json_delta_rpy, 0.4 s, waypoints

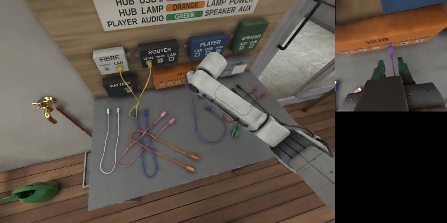R 963 -54 113, 55 1 -83, 2 -100 0, 34. Base. Head -14 57. Camera 510 178 602, 53 -13 -84, -24 -97 0

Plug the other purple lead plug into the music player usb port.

{"arm": {"position": {"x": -82.0, "y": -19.5, "z": 23.5}, "rotation": {"roll": -0.3, "pitch": 0.2, "yaw": 12.8}}, "base": {"forward": 0.1, "left": 0.0, "turn_left": 0.0}}
